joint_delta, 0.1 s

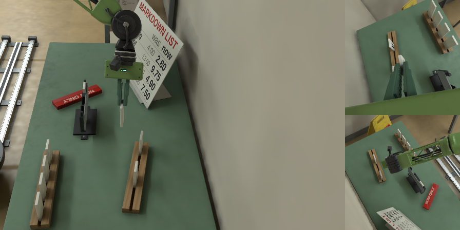R joints -5 42 77 -37 57 -88, 1026 -33 213, 21 -49 -85, -92 -40 0, 7. Torso joints 579. Base. Camera 1453 -787 937, -25 72 -65, 91 40 9

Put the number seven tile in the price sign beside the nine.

R486460584481463527493 B500500500
